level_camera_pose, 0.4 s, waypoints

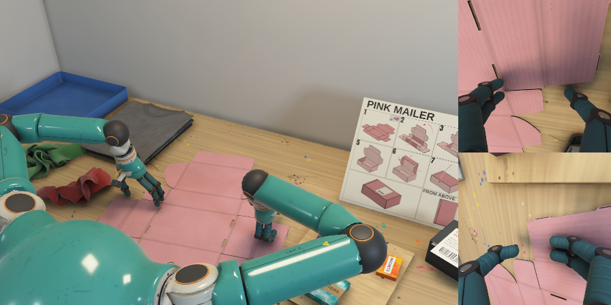R 84 936 1005, 21 89 40, -41 45 -79, 43, tips 0 -31 129, 12 29 131, -12 29 130. L -293 932 1135, 15 99 8, -89 10 45, 97, tips 0 57 145, 12 -57 147, -12 -57 147. Base. Camera 954, -2 57 82, 100 4 0
R521734501521589540459545421043t500500500i500500500m500500500 L427733534515599508411510545097t500500500i500500500m500500500 B500500500

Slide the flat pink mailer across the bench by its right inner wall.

R520734499522589539457545422043i500501500m500502500 L427734534516598507413511548097t500499501 B500501500
